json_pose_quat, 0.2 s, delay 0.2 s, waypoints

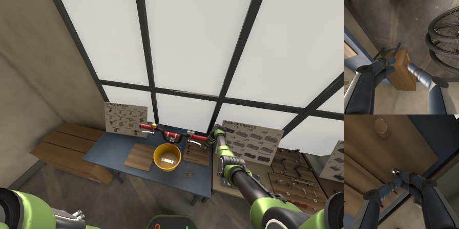R 638 -293 806, 15 -4 -99, 59 -80 12, 0, tips 0 -7 144, 12 6 147, -12 4 145. L 150 472 942, 34 13 -93, -74 65 -18, 25, tips 0 22 145, 12 -21 147, -12 -21 147. Base. Camera 116 0 1703, 72 1 -69, 1 -100 0
{"right": {"position": [0.638, -0.293, 0.806], "rotation": [0.043, 0.946, 0.315, 0.067], "gripper": 0.000, "thumb": [0.000, -0.007, 0.144], "index": [0.012, 0.006, 0.147], "middle": [-0.012, 0.004, 0.145]}, "left": {"position": [0.150, 0.472, 0.942], "rotation": [0.186, -0.416, 0.890, -0.012], "gripper": 0.025, "thumb": [0.000, 0.022, 0.145], "index": [0.012, -0.021, 0.147], "middle": [-0.012, -0.021, 0.147]}, "base": [0.000, 0.000, 0.000]}

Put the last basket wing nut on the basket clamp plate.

{"right": {"position": [0.638, -0.293, 0.813], "thumb": [0.000, -0.003, 0.143], "index": [0.012, 0.001, 0.145], "middle": [-0.012, 0.002, 0.145]}, "left": {"position": [0.150, 0.473, 0.942], "rotation": [0.185, -0.415, 0.891, -0.011], "thumb": [0.000, 0.021, 0.145], "middle": [-0.012, -0.020, 0.146]}, "base": [0.000, 0.000, 0.001]}
